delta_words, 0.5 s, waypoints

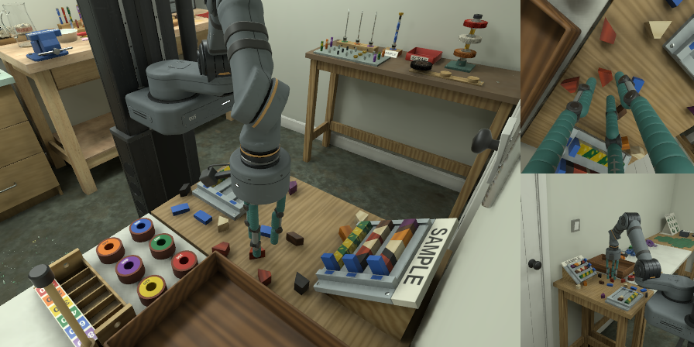R -4 489 439, 0 100 1, -67 -1 74, 38. Base. Camera 531, -1 59 80, 100 1 0

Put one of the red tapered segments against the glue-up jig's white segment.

R right 1 down 19 away 1 cw 1 B500500500
